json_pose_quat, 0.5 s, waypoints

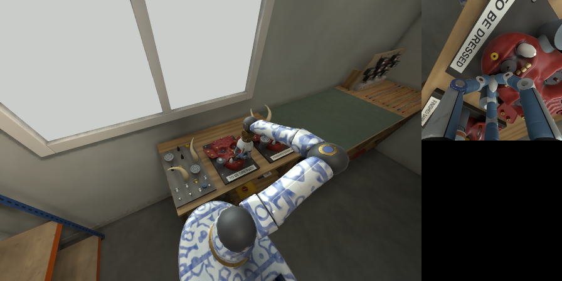R 374 -312 929, 0 0 -100, 99 12 0, 10, tips 0 -11 145, 13 8 145, -11 6 145. Base. Camera 9 112 1612, 60 -34 -72, -49 -87 0
{"arm": {"position": [0.374, -0.312, 0.929], "rotation": [0.003, 0.664, 0.748, 0.000], "gripper": 0.010, "thumb": [0.000, -0.011, 0.145], "index": [0.013, 0.008, 0.145], "middle": [-0.011, 0.006, 0.145]}, "base": [0.000, 0.000, 0.000]}

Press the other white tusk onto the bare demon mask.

{"arm": {"position": [0.374, -0.312, 0.930], "rotation": [0.002, 0.664, 0.747, 0.000], "gripper": 0.016, "thumb": [0.000, -0.014, 0.145], "index": [0.015, 0.009, 0.145], "middle": [-0.014, 0.008, 0.145]}}
